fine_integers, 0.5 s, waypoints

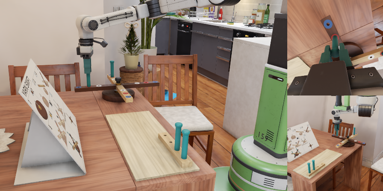R 807 -376 151, -1 0 -100, -31 -95 0, 22. Base. Camera 1037 975 485, -34 -88 -32, -93 36 2
80662,-37619,15072,30999,-4965,-171,2238,0,0,0

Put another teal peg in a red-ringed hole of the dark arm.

80563,-37631,15330,31038,-4972,10,4238,14,-15,0
